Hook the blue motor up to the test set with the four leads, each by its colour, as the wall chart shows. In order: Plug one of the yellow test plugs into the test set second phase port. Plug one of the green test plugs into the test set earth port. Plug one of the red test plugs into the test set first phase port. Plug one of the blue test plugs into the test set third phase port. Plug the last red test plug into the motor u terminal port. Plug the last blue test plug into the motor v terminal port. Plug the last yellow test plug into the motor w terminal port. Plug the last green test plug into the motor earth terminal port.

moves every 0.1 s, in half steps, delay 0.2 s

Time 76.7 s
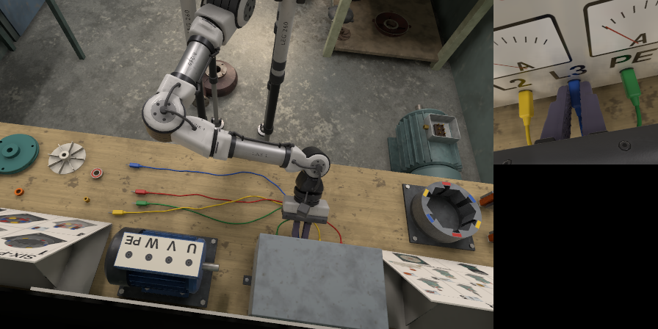C563 R546700292491572431401500512012e464638349

R501500504
hold
hold
hold
hold
R501492510500502500500
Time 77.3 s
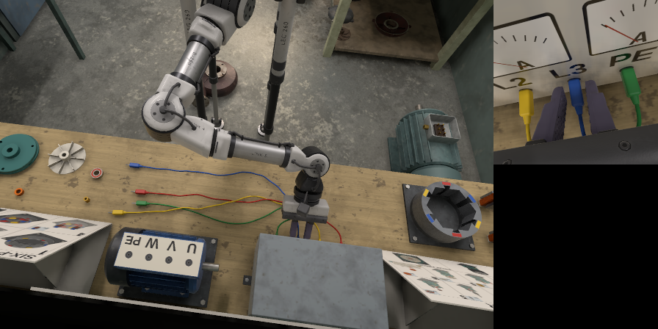C563 R546700292492572431401500512025e464638349

R502478527
R495464546500508500500
R479456558501516502500
R454460554501524502500
R428476536500532500500
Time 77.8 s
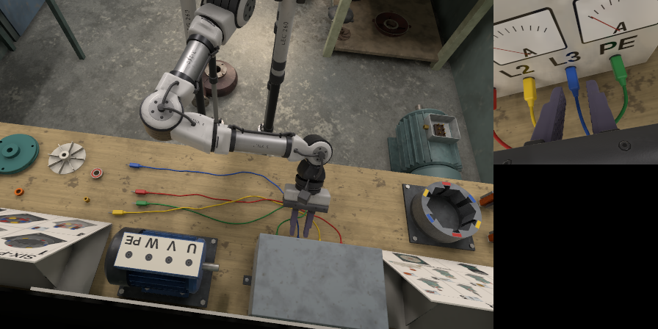C563 R545693301487572432402500518025e463637349

R412488524500536500500
R406492521501538502500e460496521
R408492522501540502500e465466515
R408492522501538502500e465432512
R406492523501538502500e468412512
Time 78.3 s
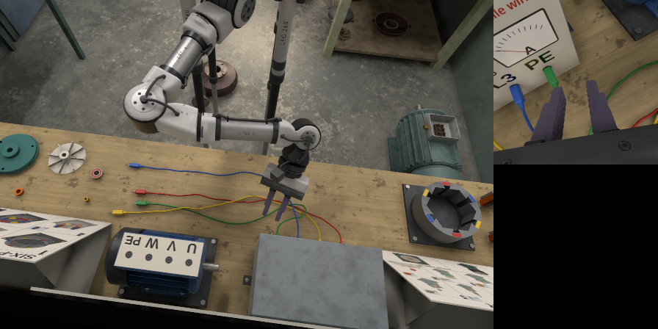C563 R523689309467572440413500549025e453634354

R408492525500540500500e473408515
R409494524500540500500e480408517
R409494524503538500500e484412522
R409494524503538500500e472444529
R410494525502538499500e466474535
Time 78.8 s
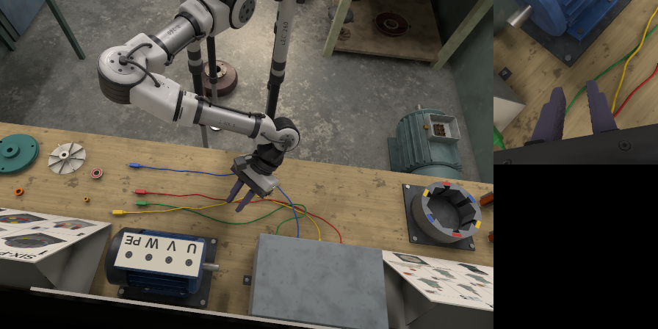C563 R498687316448572455435500576025e446610359

R412496527500538500500e469464535
R412496527501538502500e474462534
R415496524501538502500
R412496524500538500500
R413498525500538500500
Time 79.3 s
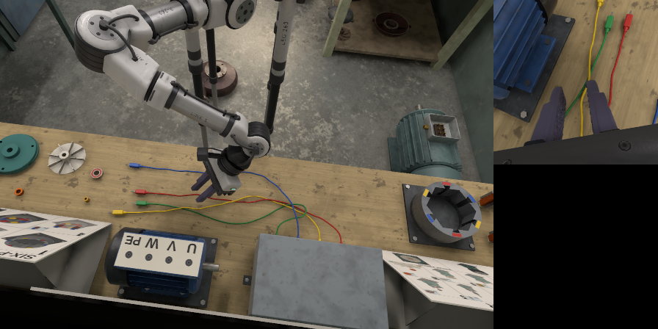C563 R471685323435573479469500595025e438602369

R413496525500536500500
R420506524500536500500e469502538
R429522519500534500500e478508527
R447536515502528499500e485524513
R468542509500520500500e491532502
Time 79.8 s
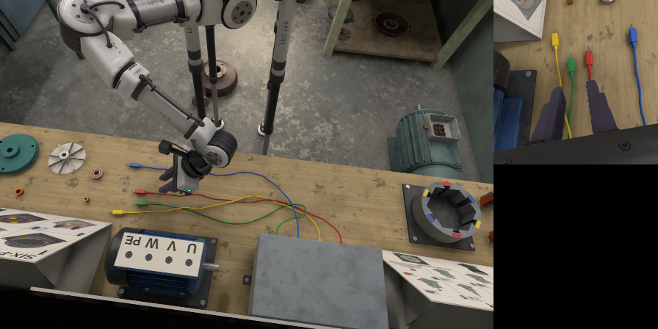C563 R451687329432573499499500600025e428603379

R486534505500512500500
R496516501
hold
hold
hold
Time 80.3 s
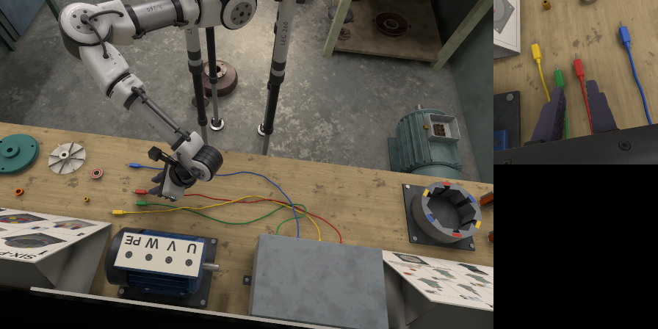C563 R447694331432573506509500600025e427608380

R483514502500498500500
R466528506
R455536510500498500500
R456538507498498501500
R463536506498498501500
R473532505500498500500
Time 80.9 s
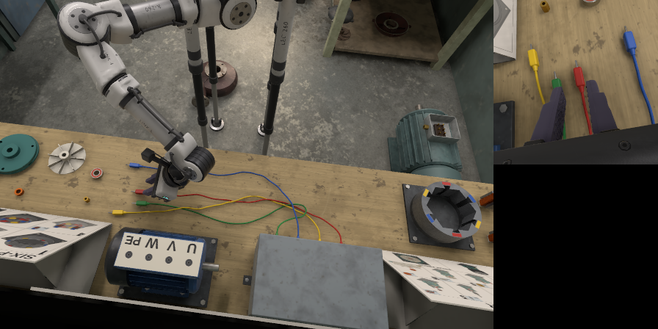C563 R439700332432573505508500600025e424611384

R480530501
R484528500
R492516499
Re500496500
hold
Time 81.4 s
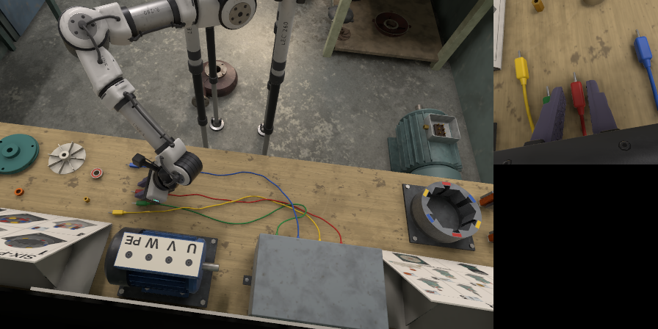C563 R433708333432573505507500600025e422615386

hold
R501508502
R503514503500500500475
R503510500
R502504499
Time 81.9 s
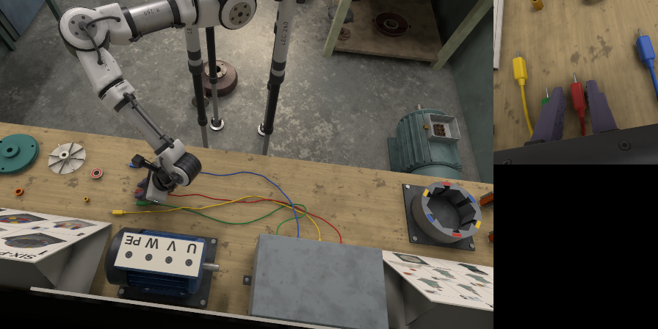C563 R433709333432573505507500600025e422615385

hold
hold
hold
R502500499499500498500
R506480498493502498500
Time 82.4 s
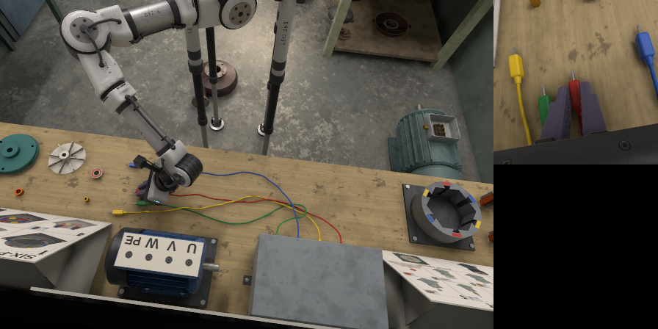C563 R433709333431573505507500600012e423615385

R510454496487506501500
R519428494480508501500
R526418488472510501500e499458514
R524430479469512501500e499464511
R523448472466512498500e501480507
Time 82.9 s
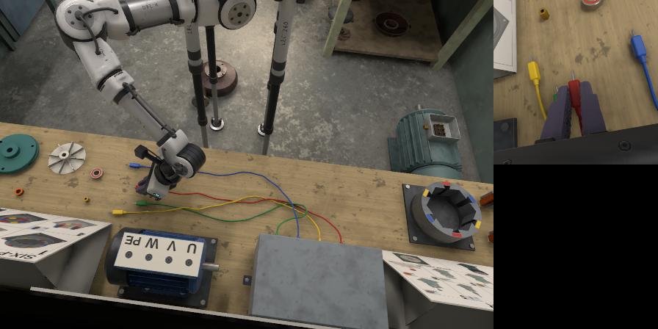C563 R437696332431573497513515598012e422608388

R525458468465512496500
R526460469466512495500
R526462469468512494500
R525464468467512492500
R525464468465512491500
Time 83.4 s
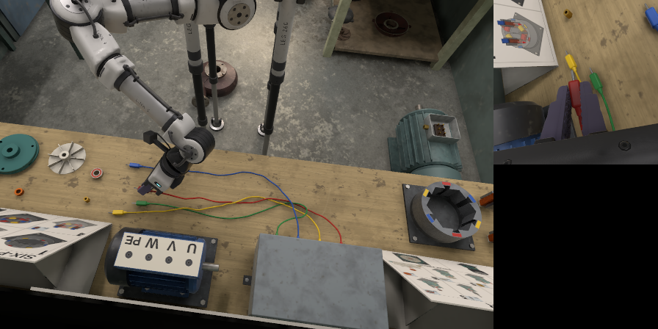C563 R444683323433572482525544586012e422606389

R526466469467512489500
R526468469467512486500
R526468469468512485500
R526468469470510484500e497504503
R528470468469510482500
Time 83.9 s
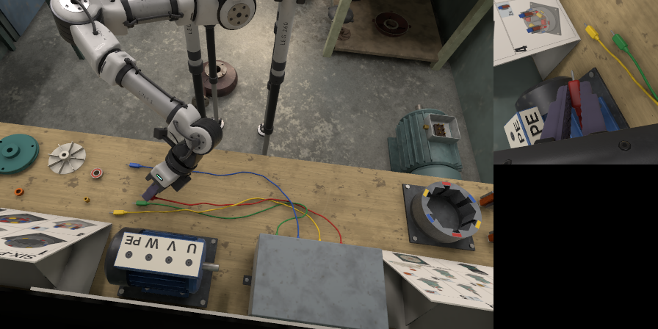C563 R451674315438571467540564565012e421608390

R528472468470512481500
R526474469472512480500
R526474469472510480500
R528474471473510478500
R528476471473510476500
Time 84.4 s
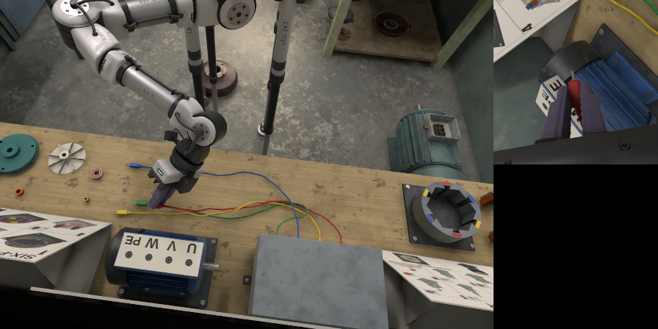C563 R459666306447571453558571541012e420612390

R526476469475512474500
R528478471476512473500e500520497
R529478469476510473500e500522494
R528480471479510473500
R528482471481510472500
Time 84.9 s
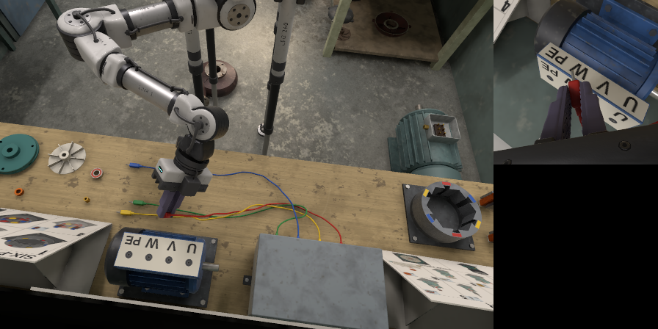C563 R466660298458570442577561518012e420619389

R528484471481510469500
R528482471482510468500
R529484472484510469500
R529484472485510468500e506532492
R529486472487510466500e508528491
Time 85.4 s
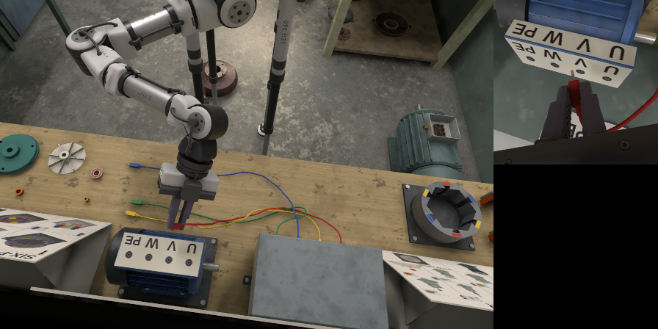C563 R474655290472570434592538501012e422629386

R526488472490510467500
R522496465491510468500
R516506457491508471500
R507512457493506477500
R501514462496504483500
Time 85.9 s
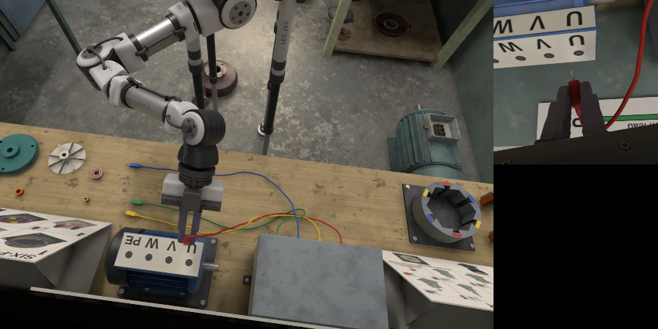C563 R480654281486569429599508489012e425638383

R499510477496502490500
hold
R500500500500500500500
hold
hold
hold
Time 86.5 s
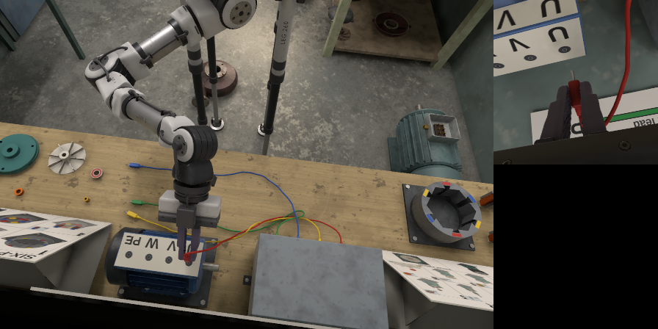C563 R480656276491568428599500487012e427642382

R497512500e495502507
R494526502498500501500e497506508
R493528501
R496522501
R500518500
R500516500
